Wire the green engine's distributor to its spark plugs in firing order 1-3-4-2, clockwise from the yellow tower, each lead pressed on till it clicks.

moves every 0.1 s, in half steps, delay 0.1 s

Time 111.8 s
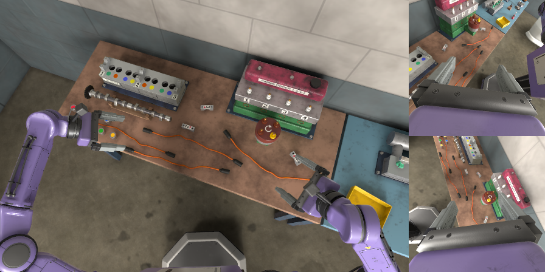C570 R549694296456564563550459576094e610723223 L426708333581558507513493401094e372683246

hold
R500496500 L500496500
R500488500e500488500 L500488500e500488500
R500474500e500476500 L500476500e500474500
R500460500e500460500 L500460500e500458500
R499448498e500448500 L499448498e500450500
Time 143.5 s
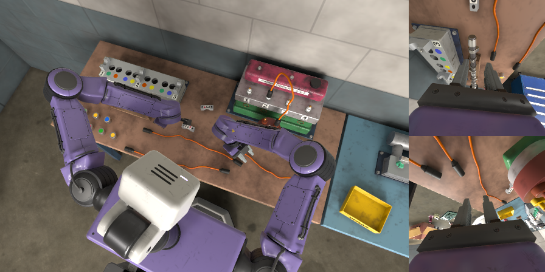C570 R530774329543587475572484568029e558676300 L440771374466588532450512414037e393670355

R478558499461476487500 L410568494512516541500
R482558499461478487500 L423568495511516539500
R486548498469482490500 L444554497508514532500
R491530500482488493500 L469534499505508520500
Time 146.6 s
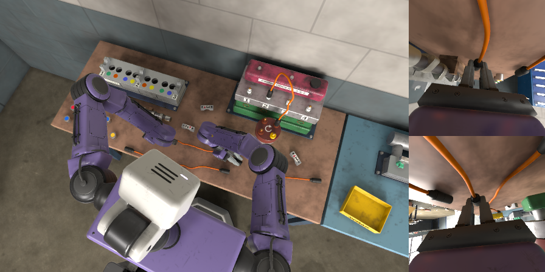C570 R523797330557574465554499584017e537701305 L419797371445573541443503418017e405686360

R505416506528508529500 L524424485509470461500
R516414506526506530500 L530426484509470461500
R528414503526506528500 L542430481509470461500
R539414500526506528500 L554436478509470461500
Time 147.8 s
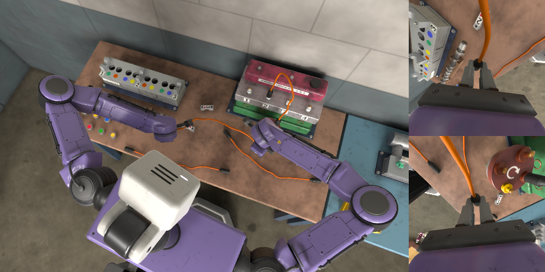C570 R545756332509599507566489575017e590674270 L451767357486593534508535407017e385676352

R582440516526504528500 L625468462508472459500
R581444521526504528500 L627470461506472460500
R578450528526504528500 L633470460506470460500
R575456536525504526500 L636472461508470459500
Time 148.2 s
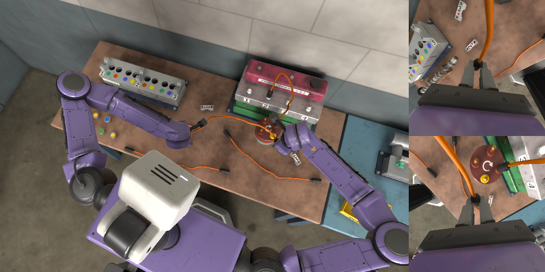C570 R557747334495598520568489572017e598675250 L469762352500593537528536411017e396678357

R569464546523504527500 L639472464508470459500
R563470553520504526500 L641472468508472459500
R556476561520506526500 L642472469508472459500
R549482566520506526500 L641472472508472459500e612526496
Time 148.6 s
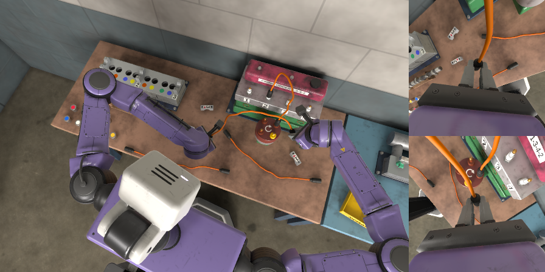C570 R570739342479592534572491569017e600678242 L494757345515589543553529421017e414681360

R541488572520506526500e500514509 L638474476507472462500e611530488
R536492576520504526500e498530534 L634476482506472460500
R528498577519504527500e495532537 L628478487508472459500
R522500578518506525500 L620480494508470459500
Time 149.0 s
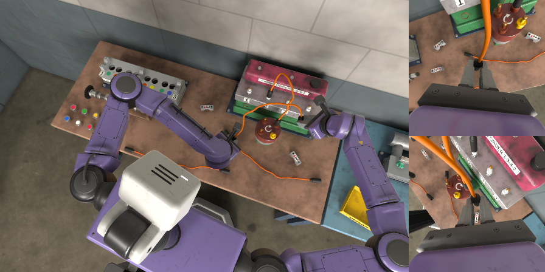C570 R578737354467583545575495566017e600681245 L517753341527583550571518432017e433685359

R512502576518506525500 L610482501509470461500
R502502569519506522500 L594486509508472464500
R497502547514504518500 L563492509507480473500
hold
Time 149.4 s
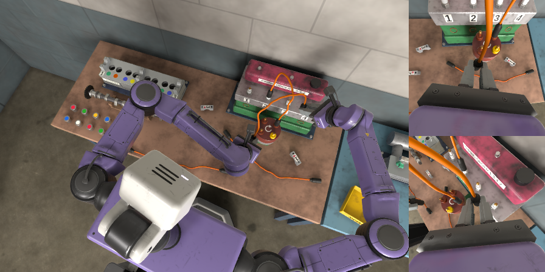C570 R580738365458574552577499564017e598686252 L534750340534575557583505444017e447689354

L509498505
hold
hold
R500500500
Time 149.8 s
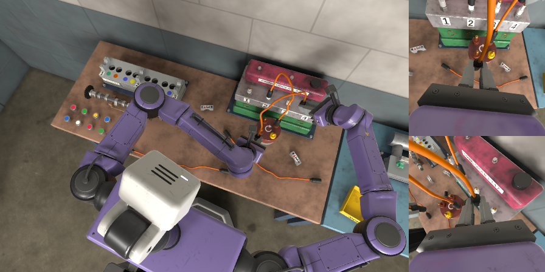C570 R580738368456570556578500563017e598688254 L538749341537571560586500448017e449691353

hold
hold
hold
R477502526 L516502530
R458508549 L532506556502502499500
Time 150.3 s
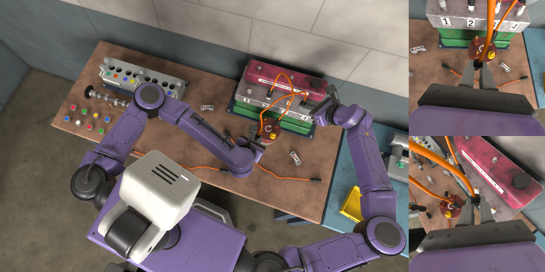C570 R580738368455570556578500563017e598688254 L538750341537571560585500448017e449691353

R450514560 L538510571
R458518554 L531516560
R474518531500502500500 L518518536
R488518512 L510520513
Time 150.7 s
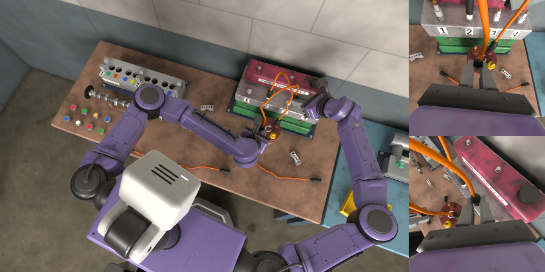C570 R574739375455570555578500563017e595689262 L542751349537571561585500448017e449693353

R497522499 L504522500500500500500
R502526499500500500500 L499524498
R503530501497500499500 L497530503497498503500
R503532503495500498500 L499530507495498502500
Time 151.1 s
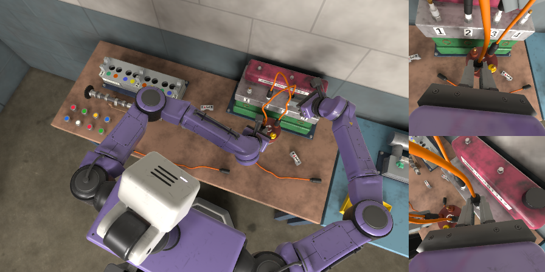C570 R572743377456570556578500562017e594691264 L544754352537570561585500448017e449695352

L499526507
R503520501
R503516501496498500500
hold
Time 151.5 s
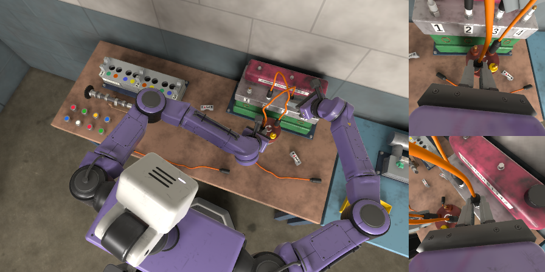C570 R572745377456571556578500562017e594692265 L544756352537571560585499448017e449697352

hold
hold
L495516504
L492516501
L498516501
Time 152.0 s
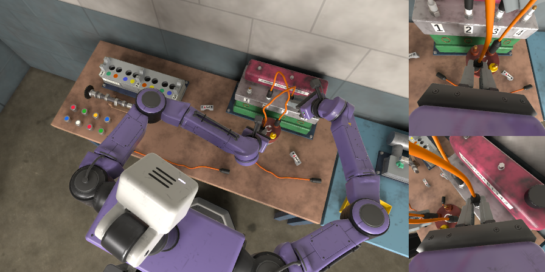C570 R572745377456571555578500563017e594692265 L544756352537571560585499448017e449697352

L505516502
L503516503496500506500
L500516504
hold
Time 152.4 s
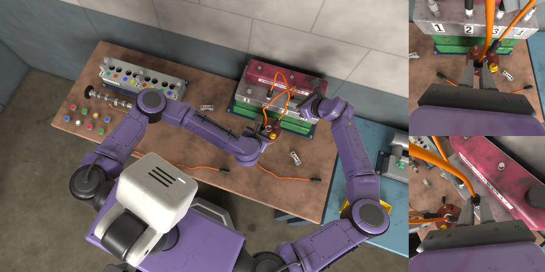C570 R572746377456571555578500563017e594692265 L544756352537571561586500448017e450697352

hold
hold
L494516507
L493516508
L495516502
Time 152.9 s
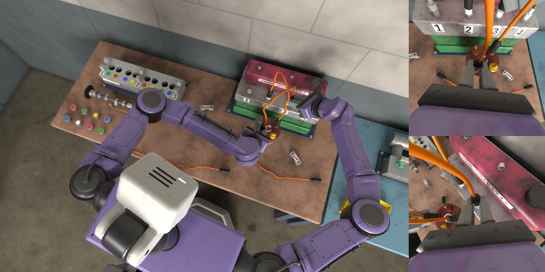C570 R572746377456571555578500563017e594692265 L544756352537571560585500447017e450697352

L496516495
L497516497
L496516502
hold
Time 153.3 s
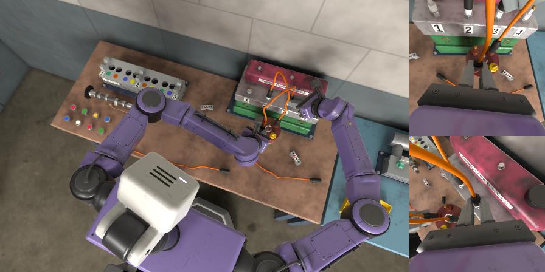C570 R572746377455571555578501563017e594692265 L544756352538570560585500447017e450697352

hold
hold
L501516502
L504516500
L501516506
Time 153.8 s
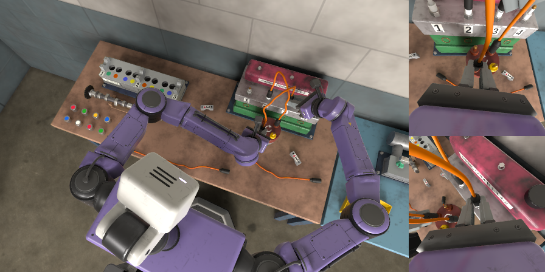C570 R572746377455571555578500563017e594692265 L544756352537571560585500447017e450697352

L496516511
L497516508
L498516505
hold
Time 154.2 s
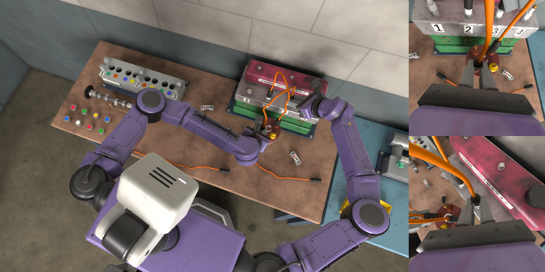C570 R572746377456571555578500563017e593692265 L544756352537571560585500447017e449697352

hold
L500498504498498501500
L499484503502498499500
L497472499
